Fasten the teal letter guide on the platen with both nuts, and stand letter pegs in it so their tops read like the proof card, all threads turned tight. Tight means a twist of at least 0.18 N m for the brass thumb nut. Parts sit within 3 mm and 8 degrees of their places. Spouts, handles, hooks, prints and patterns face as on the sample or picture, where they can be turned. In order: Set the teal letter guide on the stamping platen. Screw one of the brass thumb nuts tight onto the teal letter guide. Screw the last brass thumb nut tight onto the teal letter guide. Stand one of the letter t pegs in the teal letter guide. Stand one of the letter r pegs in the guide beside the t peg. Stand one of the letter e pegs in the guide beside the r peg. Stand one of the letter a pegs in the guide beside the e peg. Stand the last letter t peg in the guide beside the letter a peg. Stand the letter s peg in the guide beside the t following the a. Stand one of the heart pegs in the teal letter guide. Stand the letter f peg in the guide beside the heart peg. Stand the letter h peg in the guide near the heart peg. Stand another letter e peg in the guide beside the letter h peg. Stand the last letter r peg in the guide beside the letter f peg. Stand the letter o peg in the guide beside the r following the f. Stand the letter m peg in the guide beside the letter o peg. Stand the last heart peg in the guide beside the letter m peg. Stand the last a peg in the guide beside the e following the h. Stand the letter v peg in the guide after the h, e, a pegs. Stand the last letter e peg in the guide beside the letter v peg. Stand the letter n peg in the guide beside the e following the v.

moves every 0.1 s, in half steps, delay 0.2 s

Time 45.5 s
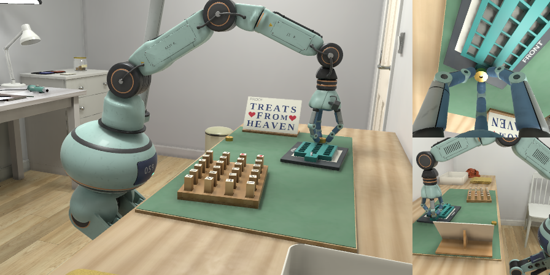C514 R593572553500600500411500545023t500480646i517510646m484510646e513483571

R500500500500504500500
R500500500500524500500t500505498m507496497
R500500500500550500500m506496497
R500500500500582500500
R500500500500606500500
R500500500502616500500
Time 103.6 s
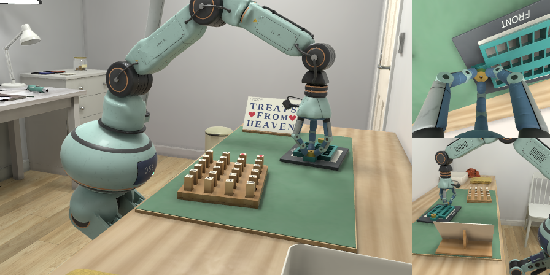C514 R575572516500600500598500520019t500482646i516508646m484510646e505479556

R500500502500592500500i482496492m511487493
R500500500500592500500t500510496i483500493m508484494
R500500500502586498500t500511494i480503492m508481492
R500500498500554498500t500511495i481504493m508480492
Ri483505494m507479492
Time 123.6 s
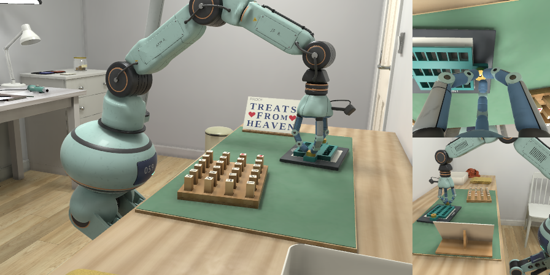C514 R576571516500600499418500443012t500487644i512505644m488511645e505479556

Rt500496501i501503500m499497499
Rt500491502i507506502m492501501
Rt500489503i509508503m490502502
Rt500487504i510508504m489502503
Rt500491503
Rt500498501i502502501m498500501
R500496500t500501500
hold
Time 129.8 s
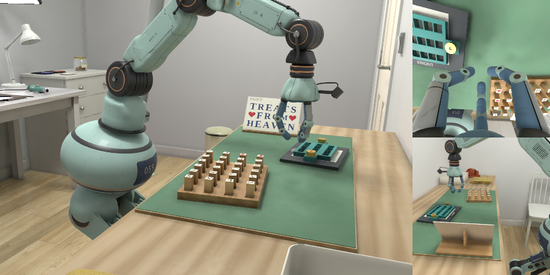C514 R559559499500600500433500426028t500478646i519510646m481512647e495471552

R424500422498468502500
R424500424500470502500
R424502424500470502500
R424500422498470500500
R426500426498470500500
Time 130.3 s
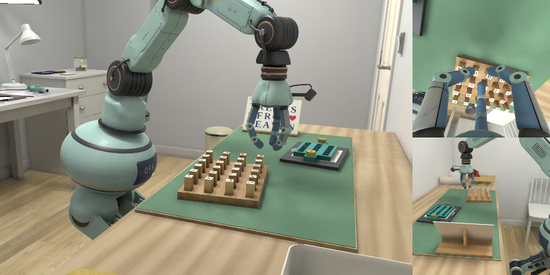C514 R538559478500600500457500410028t500478646i519511647m481512647e487471543

R436504436500474502500
R446508444500478502500
R464520464500486502500
R480528480498492500500
R492526492498496500500
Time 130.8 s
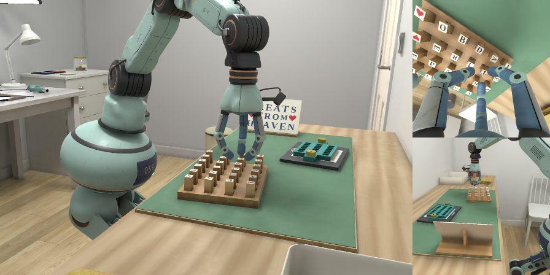C514 R520559459500600501482501402028t500478646i519511647m481512647e481475533

R498518498
hold
R500502500
R500500500
hold
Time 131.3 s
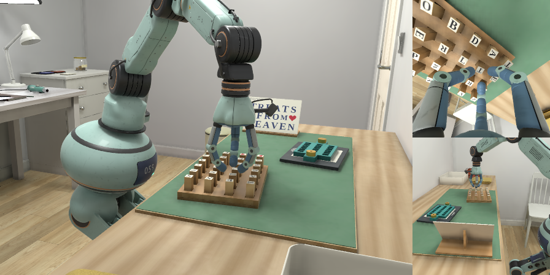C514 R517565456500600500486500401028t500478646i519511647m481512647e480477531

hold
R502504502502498500500
R502510504
R502518504
R500522502
R500518500
R500512500
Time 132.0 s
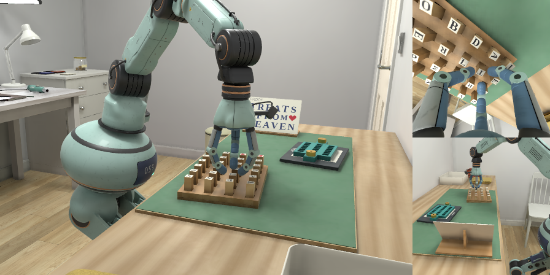C514 R517567457500600501487501401028t500478646i519511647m481512647e481477530

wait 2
R500500500
hold
Rt500504500i496497500m504497500
hold
Rt500504500i496497500m504497500
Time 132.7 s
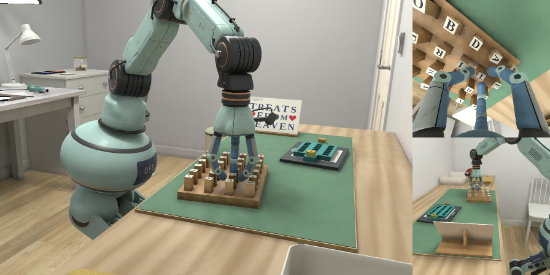C514 R517570457500600501487501401028t500478646i519511647m481512647e481478530

Rt500501500i498499499m502499499
Rt500502500i497499499m503498499
Rm502499499
Rt500502499i497499499m503499499
hold
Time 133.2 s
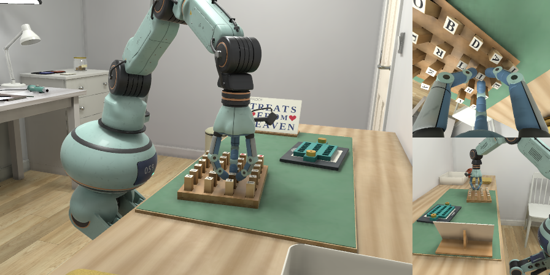C514 R517570457500600501487501401019t500482646i515508646m485509646e481478530

hold
Rm502499499
R500498500
R500490500
R500478500
R500460500
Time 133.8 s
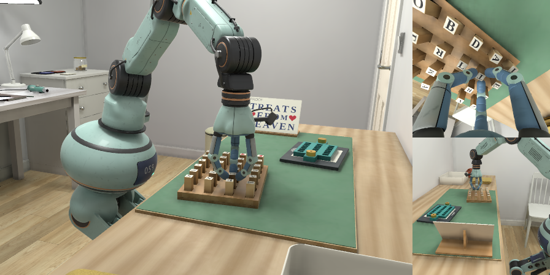C514 R517570457500600501487501401017t500483646i514508646m485508646e481478530

R500442500500498500500
R504436502500496500500
R508440508500492500500
R522458522500478502500
R538474540500462502500
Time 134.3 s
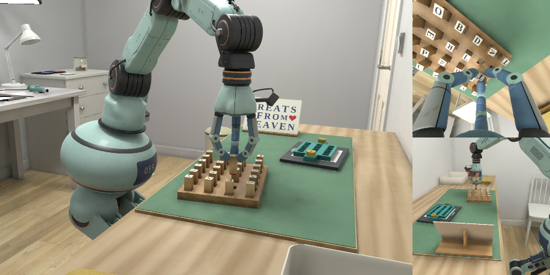C514 R518557457500600501488501401017t500483646i514508646m485508646e480475532

R556490558502446500500
R568498570502434500500t500500501
R574500578500428500500
R576500580500426500500
R576498578502424500500t500501499
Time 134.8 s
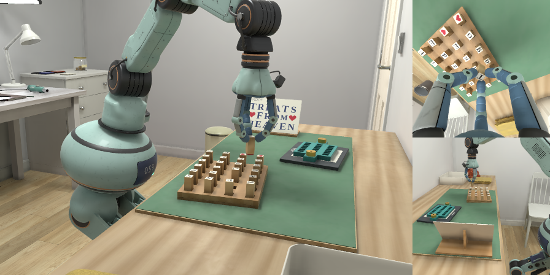C514 R528551468500600501522501402017t500483646i514508646m485508646e483470540

R576498580502424500500
R576500580500424498500
R576500580500424498500
R576500580502424500500
R576500580502424500500
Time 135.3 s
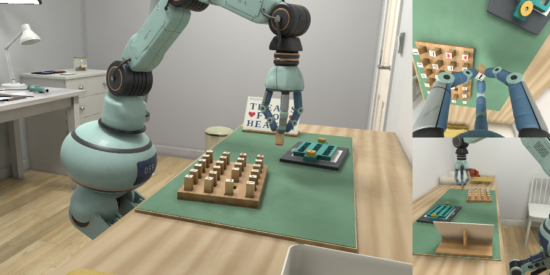C514 R550551492499600500585501448017t500483646i514508646m485508646e490468550

R576500578502424500500
R576500578500426498500
R574502578500426498500
R576500580500424500500
R576500580502424500500
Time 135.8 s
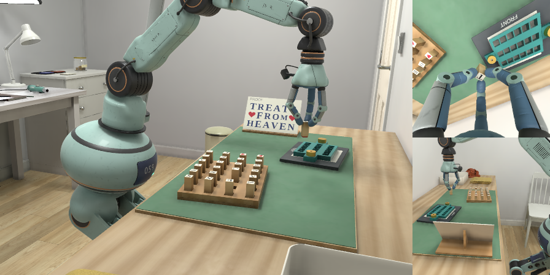C514 R571551514499600500598501517017t500483646i514508646m485508646e499472557

R576500578502426498500m503499499
R568502572500432498500
R558504562500440500500
R542514544500458500500
R528524528502474498500
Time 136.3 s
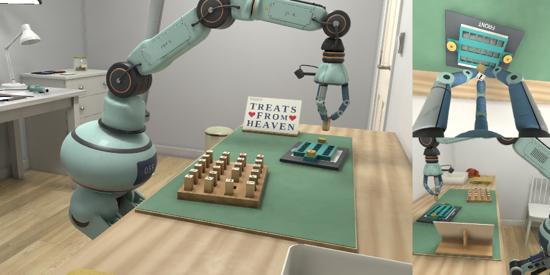C514 R591551535499600500563500577017t500483646i514508646m485508646e511482564

R512524512502488498500
R502520504500496500500
R500510500
hold
hold
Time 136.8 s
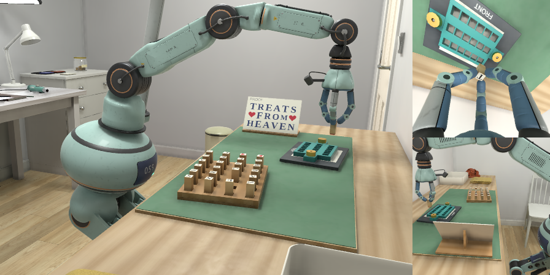C514 R598556542499600501544500590017t500483646i514508646m485508646e516488567

Ri497499499
R500500500
R500504500498498500500
R498508498496496500500
R498516498
R500526500
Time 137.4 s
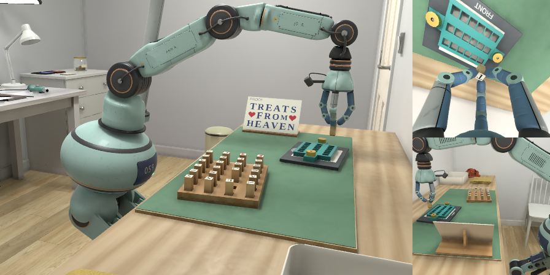C514 R598557542499600500543500590017t500483646i514508646m485508646e516488567

R500530500
R500528500
R500524500
R500522500
R500518500
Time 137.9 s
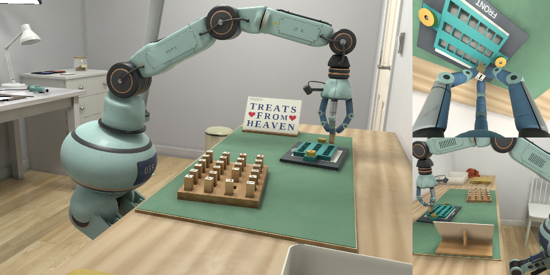C514 R598563542499600499542501591017t500483646i514508646m485508646e516489567

R500516500
R500512500
R500508500
hold
hold
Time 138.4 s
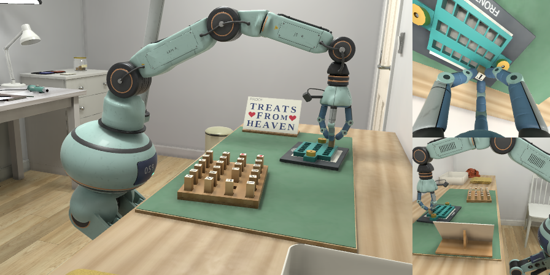C514 R598568542499600499542501591017t500483646i514508646m485508646e517490567

hold
Ri499499499m501499499
Rt500501500i499500500m501500500
Rt500498500i502501500m498501500
hold
Rt500498500
Ri501501500m499501500
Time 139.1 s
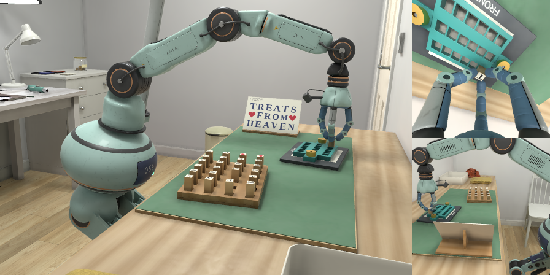C514 R598568542499600499542501591019t500482646i515508646m484508646e517490567

R500494500t500499500i501501500
R500486500t500499500i501501500m499501500
R498474500
R496458498500504500500i501501500
R486456488500516500500
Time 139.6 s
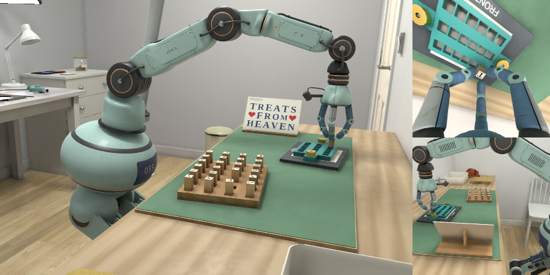C514 R598566542499600499542501591023t500480646i517510646m483510646e516490567

R470468474500532500500
R452482458500552500500
R436492444500570500500
R426498436500582498500
R420500432500588498500
